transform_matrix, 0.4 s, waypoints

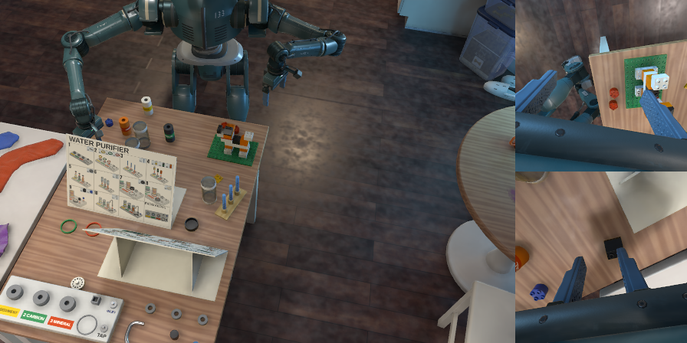R 491 -428 89, 0 1 -100, 86 -51 0, 42. L 347 277 242, 0 0 -100, 83 -56 0, 110. Base. Camera 1680 146 1567, -58 4 -81, 1 100 4
right matrix: 0.515 0.857 0.005 0.491 0.857 -0.515 0.006 -0.428 0.007 0.001 -1.000 0.089; gripper: 0.042
left matrix: 0.565 0.825 -0.003 0.347 0.825 -0.565 0.003 0.277 0.001 -0.004 -1.000 0.242; gripper: 0.110
base: 0.000 0.000 0.000

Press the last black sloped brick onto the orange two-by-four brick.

right matrix: 0.477 0.879 0.010 0.500 0.879 -0.477 -0.001 -0.454 0.004 0.009 -1.000 0.061
